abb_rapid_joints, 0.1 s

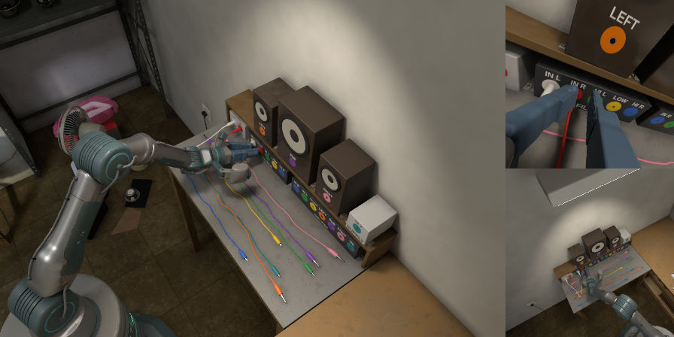R joints -39 44 98 46 -40 144, 710 397 74, 93 15 -34, 21 -97 13, 20. Torso joints 23. Base. Camera 456 -517 1167, 16 60 -78, 95 -30 -3
MoveAbsJ [-38.6,44.1,98.1,46.0,-39.7,144.0], vmax, fine, tool0;
g_MoveTo 19.7;
Set_torso [23.3];
Set_base [0.0,0.0,0.0];

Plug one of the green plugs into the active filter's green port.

MoveAbsJ [-37.9,40.5,101.6,57.0,-43.7,139.8], vmax, fine, tool0;
g_MoveTo 46.7;
Set_base [0.1,0.1,0.0];
